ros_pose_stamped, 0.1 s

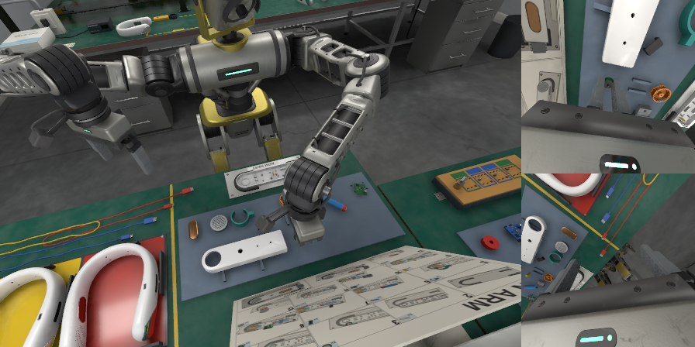R 323 -307 953, 0 0 -100, -63 -78 0, 110. L 534 25 796, 0 0 -100, -100 1 0, 14. Base. Camera 754 -96 1325, -62 13 -77, 27 96 -6
right_pose: {position: {x: 0.3226, y: -0.3069, z: 0.9527}, orientation: {x: -0.943, y: 0.332, z: 0.001, w: 0.001}}
right_gripper: {position: 0.1100}
left_pose: {position: {x: 0.5336, y: 0.0248, z: 0.7959}, orientation: {x: -0.702, y: 0.712, z: -0.002, w: 0.001}}
left_gripper: {position: 0.0142}
base: {forward: 0.0000, left: 0.0000, turn_left: 0.000}

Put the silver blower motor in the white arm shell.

right_pose: {position: {x: 0.3224, y: -0.3068, z: 0.9526}, orientation: {x: -0.943, y: 0.332, z: 0.001, w: 0.001}}
left_pose: {position: {x: 0.4901, y: 0.0099, z: 0.8028}, orientation: {x: -0.702, y: 0.712, z: -0.001, w: 0.000}}
left_gripper: {position: 0.0002}
